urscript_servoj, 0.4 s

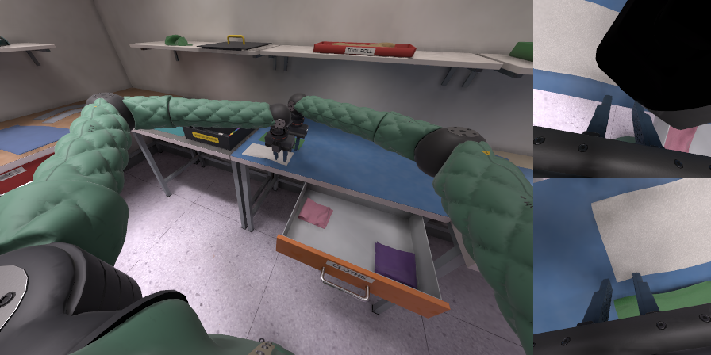R joints 90 0 -93 62 92 -85 -116, 884 234 797, 0 3 -100, 2 100 3, 31. L joints 94 54 -97 115 78 -78 62, 753 245 815, 24 -1 -97, -2 -100 0, 30. Torso joints 493. Base. Camera 141 39 1260, 69 31 -66, 41 -91 0
servoj([1.5708, -0.0053, -1.6288, 1.0878, 1.6063, -1.4805, -2.0289]) # right
rq_move(183) # right
servoj([1.6463, 0.9438, -1.6973, 2.0088, 1.3553, -1.3694, 1.0763]) # left
rq_move(185) # left
set_torso([0.493])
set_base([0.000, 0.000, 0.0000])

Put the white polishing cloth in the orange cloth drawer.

servoj([1.5486, -0.0077, -1.6346, 1.0879, 1.5893, -1.4653, -2.0255]) # right
set_base([0.000, 0.000, -0.0001])
